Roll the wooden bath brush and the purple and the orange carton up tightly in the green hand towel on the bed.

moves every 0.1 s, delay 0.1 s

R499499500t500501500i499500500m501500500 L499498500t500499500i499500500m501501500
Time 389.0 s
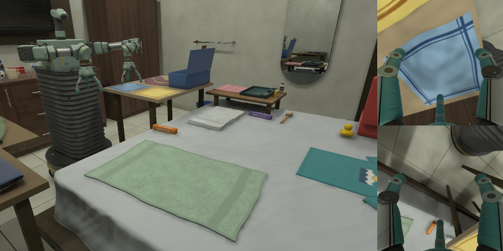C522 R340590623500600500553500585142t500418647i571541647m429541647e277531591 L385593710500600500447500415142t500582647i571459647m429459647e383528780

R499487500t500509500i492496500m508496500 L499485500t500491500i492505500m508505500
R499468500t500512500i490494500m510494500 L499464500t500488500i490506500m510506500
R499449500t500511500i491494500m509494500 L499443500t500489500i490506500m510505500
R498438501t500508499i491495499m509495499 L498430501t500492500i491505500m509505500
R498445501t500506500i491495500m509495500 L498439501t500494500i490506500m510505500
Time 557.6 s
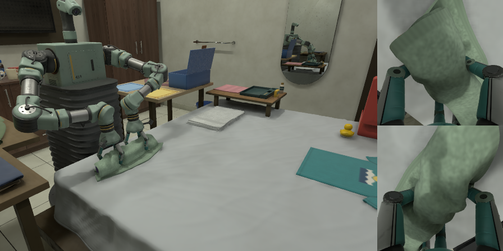C522 R411645497508600495415510551052t500461646i532520646m480514645e347578461 L432645533509600495585490449069t500552646i530479646m468478646e457559593

R493491504514500522500 L492490505514500523500i493508498
R493491504514500523500m509493497 L492490505514500523500
R493491504514500523500t500511498 L492490505514500523500
R494491504514500524500t500511498 L492490505514500523500
R495492504514500523500t500512498i493493498m509493496 L493491505514500524500
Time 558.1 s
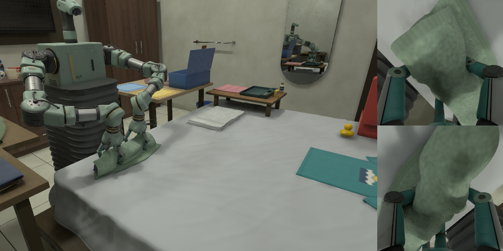C522 R408643499480597512417477550048t500462646i530520646m482513646e355573463 L429642534481597512583523450068t500553646i529479646m469478646e456558591

R496492503514500523500 L494491504514500524500
R496493503514500523500 L494492504514500524500
R496493502514500523500i493493497m509492496 L495493504514500524500i494508498
R496494502514500524500 L495493504514500524500
R497494502513500522500t500511497 L495494503513500523500
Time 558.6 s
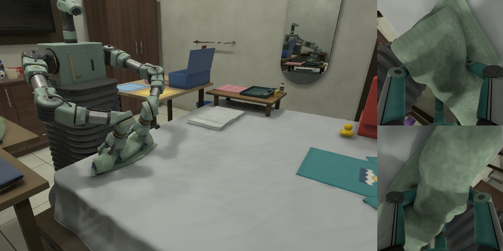C522 R406640500453584529428445543045t500463646i528519646m483512645e366570468 L427639536454584529572555457068t500553646i529479646m469478646e452560585

R497495502510500517500 L496495502510500517500
R498497501 L496496502
hold
Rt500510498 L496498502501500502500
hold
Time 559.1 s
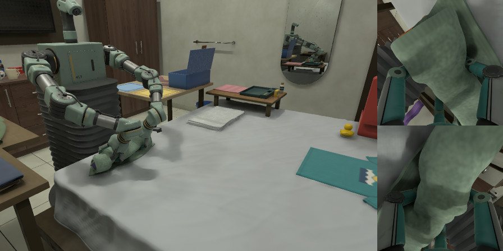C522 R405639500440571537439429536044t500464646i528518645m483512645e375570475 L426638536440571536561570464068t500553646i528479646m469479646e445564576

Lt500486499
R499499501499500499500i494495498 L498499502499501500500t500487499
R501499499496500495500t500497503i505501503m494501503 L503499499497501495500t500497502i505502503m498502502
R505499497493500489500t500497502i501499500m492502500 L508500496493501489500i507501500m495501500
R509499495490500485500t500492500i510504501m479510501 L514500493491500484500t500504500i520494500m483494500
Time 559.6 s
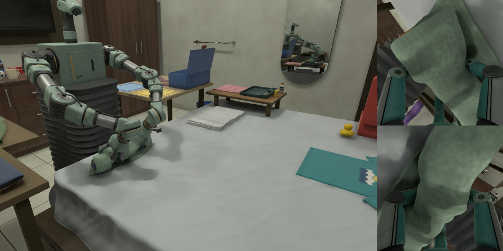C522 R405639500441573536438431537049t500461648i530519647m481513647e374570475 L427638536441572536562569463071t500554647i530478647m468478647e445564576

R513498493489500482500t500485498i517508499m471514499 L517499491489500482500t500505499i520493499m481493499
R516497492489500481500t500479497i524512499m467517498 L519498489488500481500t500504498i519493499m481493499
R517496491489500482500t500482498i521511498m472514497 L519497489488500482500t500502499i508496500m487495499
R513496493492501486500t500493500i515508498m488506499 L514497491491500487500i501499500m491497499
R508497496t500501501i501500500m501499501 Lt500499500m495499499
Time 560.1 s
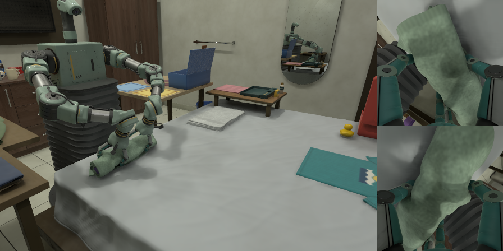C522 R411639497459588524425452545110t500439646i554531646m444532645e369569469 L434639532460588525575548455105t500559646i552470646m446469646e450559581

Rt500504501i495497501m507497502 L504498498i498502500m498501499
Rt500509501i491495502m509495502 Lt500497500m500501500
Rt500515500i483490501m516491501 L500499501499500499500t500491500i491507500m511506501
Rt500523497i473484497m526485497 Lt500484500i482512500m521512501
Rt500528494i465480492m534480492 Lt500479498i473517497m530517498
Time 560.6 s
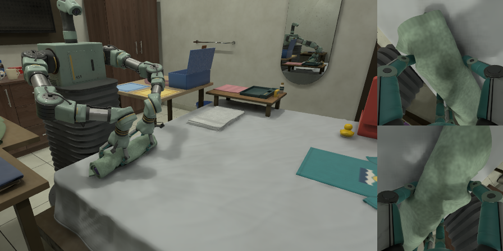C522 R412639496464590522423457547087t500451647i546527647m456526647e367569468 L435638531464590522577543453097t500553646i549471646m448470646e452557583

Rt500520495i475486493m522487493 Lt500486498i480512497m520512498
Rt500520496i484488495m512492496 Lt500487498i485510497m514510497
Rt500516498i493490498m503497500 Lt500489499i492508499m508506499
Rt500513499i498492500m499499501 Lt500491499i496507500m505505499
R500497500t500511499i500493500m497500501 Lt500493499i498506500m503504499
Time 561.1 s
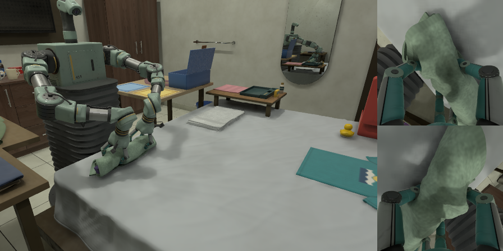C522 R412639496464590522423457547057t500459646i529524645m474517644e367569468 L435638531464591522578542453068t500542646i533476645m464477646e452557583

Rt500510499i501493500m496500501 Li499506500m502504499
Rt500509499i502494500m495500501 Lt500495500i501505501m501503500
Rt500508499i503494500m496500501 Lt500496500
Ri503494500m496500500 Li502504500m500503500
Rt500507499i503495500m497500500
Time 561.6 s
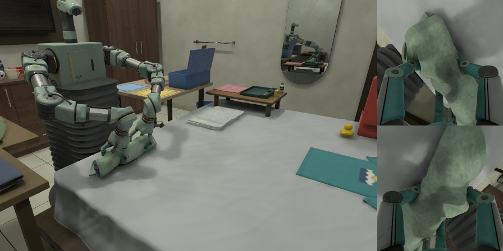C522 R413639496464590522423457547063t500458647i532525646m469520646e367569468 L435638531464591522578542453070t500542647i533475646m463475646e452557583

Rm497499500 Lt500496500i502504500m499503500
hold
R500498500499499498500t500502501i505497502m494501502 L501500500499500499500t500501501i506502502m496501501
R501497499497499496500t500484504i519505504m480509504 L504499499498500497500t500518503i519494504m483494503
R503497498496500494500t500465501i532513502m467517502 L507499497496500495500t500535501i531487502m471486501
R504497497496500493500t500465498i531515499m468517499 L508498496496500493500t500535499i531486499m471486499
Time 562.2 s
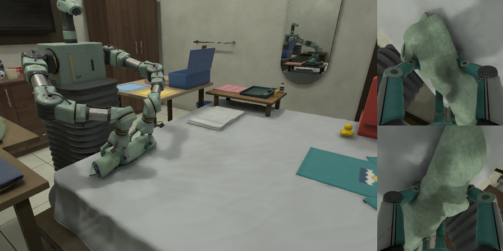C522 R413639496465591522422459547077t500454649i540526648m461524648e367569467 L436638530465591522578541453081t500547649i540473648m458473648e452557583

R504497497496500493500t500476495i524512495 L509498496495500493500t500522497i526489495m481489497
R504497496496500493500t500490497i510505497m491505497 L509497496495500492500t500509497i518493494
R504497497495500493500i503501499 L509497496495500492500i511496495m498499499
R504497497495500492500i499500500 L509497495495500492500i506498497
R504497497495500492500 L509497495495500493500i502500499
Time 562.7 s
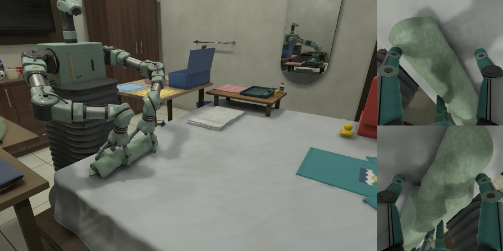C522 R415639494473595517419468549142t500418646i572541646m430540647e364568465 L439638528473595516581531451142t500582647i577456644m429459647e453555584

R504497496495500492500 L509497495495500493500i499501501
R503497497496500494500 L507497496496500494500i497502502
Li495503502
R501498500499500498500 Li494504503
Li493504503
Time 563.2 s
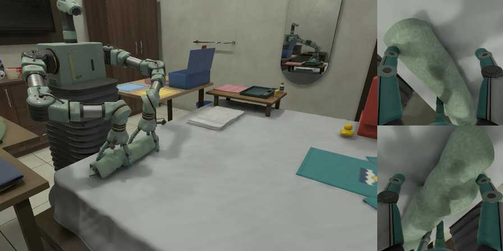C522 R416638492481598511416478550142t500418646i571541647m429541647e361569464 L443637526482598511584522449142t500583646i578455643m429459647e454553585

Li493504503
Li493504503
Li493504503
Li494504503
R499495501 L499496501499500499500i494503503
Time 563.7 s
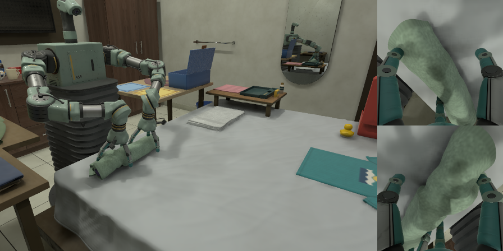C522 R417638492482598511416479550142t500418646i571541647m429541647e361569464 L443637526482598511584521449142t500582646i573458646m429459647e454553585

R498484502498500498500 L498486502498500497500i495503503
R495472502497500495500 L497475504497500495500
R491462500495500492500 L494466509495500493500
R485459498494500490500 L491462516494500491500i499500500
R478460494493500488500 L487463525492500488500i503498498
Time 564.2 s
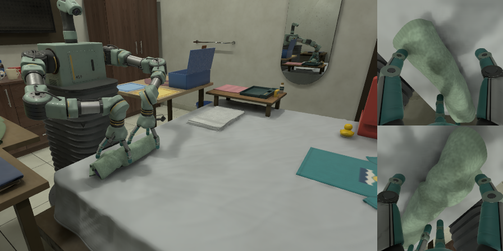C522 R416632492486599509416483551142t500418646i571541647m429541647e359565461 L443632527486599509584517449142t500582646i567461649m429459647e456549587

R472464492491500486500 L484464533491500486500
R467466489491500484500 L482466538490500484500i503498498
R468470489491500485500 L483469537491500485500i502499499
R477478492 L487478528493500489500
R487487496496500494500
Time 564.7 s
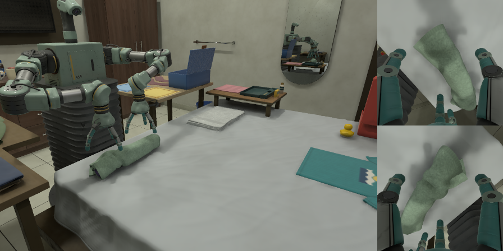C522 R407619489504600498414504551142t500418646i571541647m429541647e345558453 L438619537504600498585495448142t500582646i570459647m429459647e462538600

R495494499
hold
hold
hold
hold
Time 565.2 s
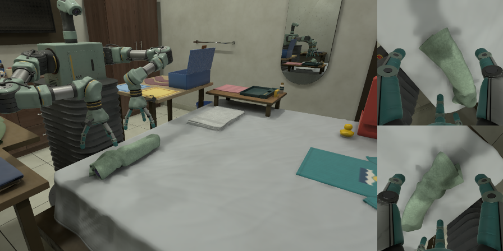C522 R404616487509599495415511551142t500418646i571541647m429541647e340556451 L436616541509599494585489449142t500582646i571459646m429459647e463535603

hold
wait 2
R482509491500500499500
R465519480499500498500
R449529469498500497500
R444534466498500496500
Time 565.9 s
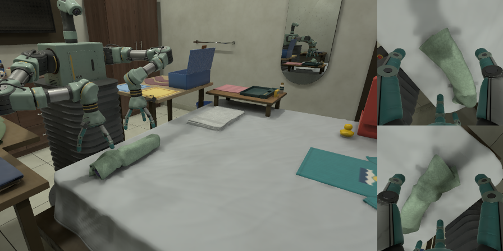C522 R399619484510599494415512551142t500418646i571541647m429541647e336557450 L436616541509599494585489449142t500582646i571459646m429459647e463535603

R451542470498500497500
R462549477
R477556486
R489558491
R501545490
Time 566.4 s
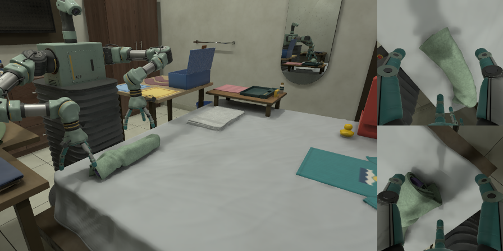C522 R383637474513599493415515551142t500418647i571541647m429541647e314564450 L436616541509599494585489449142t500582646i571459646m429459647e463535603

R510529486499500499500
R516513481 L499498501
R519504478
R520500476
R520498477
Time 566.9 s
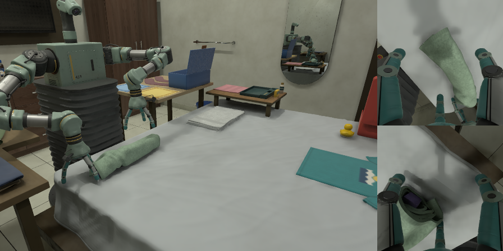C522 R387647468513599492415516551142t500418647i571541647m429541646e314570452 L436616541509599494585489449142t500582646i571459646m429459647e463535603

R516498483
R509498490
hold
hold
hold
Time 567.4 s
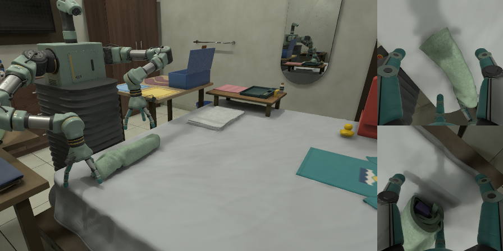C522 R392647462514599492415516551142t500418647i571541647m429542646e318570452 L436616541509599494585489449142t500582646i571459646m429459647e463535603

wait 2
R493496505 L501494507
R487492509m501499501 L502488513
R482482512 L504483519
R482471513 L504481522
R486458511 L504481522
R491448510 L504480522
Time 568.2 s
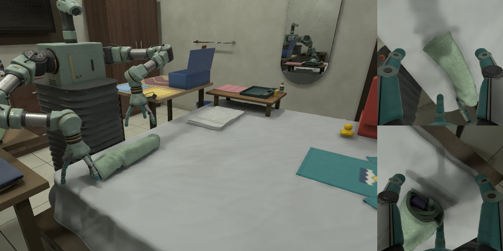C522 R388643465514599492415516551142t500418646i571541647m429541647e314567451 L437613545509599494585489449142t500582646i571459646m429459647e464532607

R497441510500500501500m499500499 L504481522
R502438513501500502500 L504480522
R507437518 L505481522
R510437522502500503500 L504481521
R513437525502500504500 L503486516
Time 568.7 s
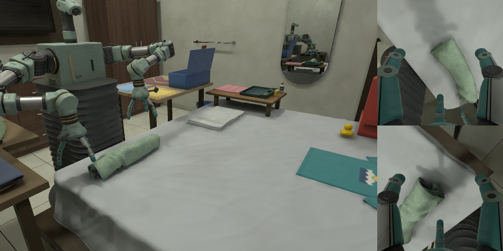C522 R387623469513599492415515551142t500418646i571541647m429541646e314557448 L439606553509599494585489449142t500582646i571459646m429459647e465527616

R514440525502500504500
R511455519
R507473512 L500498502
R502488506
hold
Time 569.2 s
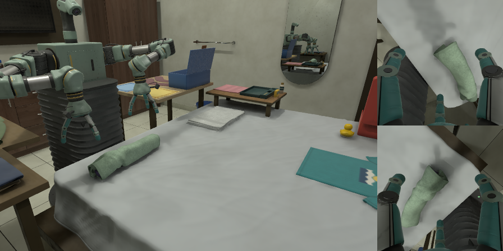C522 R391603477509599494415511552142t500418646i571541647m429541646e324547447 L440602557509599494585489449142t500582646i571459646m429459647e465525620

hold
hold
hold
hold
hold
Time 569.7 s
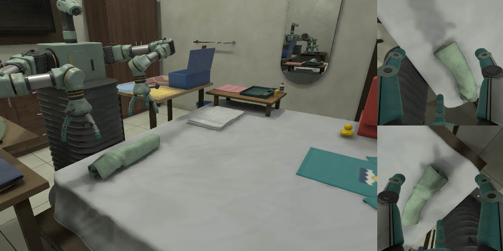C522 R391602477509599495415511552142t500418646i571541647m429541646e324546447 L440602557509599494585489449142t500582646i571459646m429459647e465525620

hold
hold
hold
hold
hold
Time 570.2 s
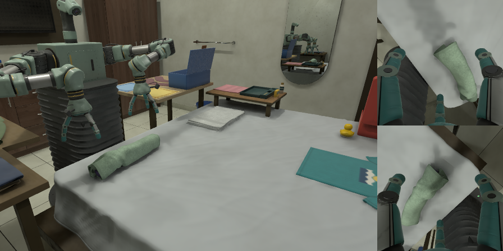C522 R391602477509599495415511552142t500418646i571541647m429541646e324546447 L440602557509599494585489449142t500582646i571459646m429459647e465525620

done
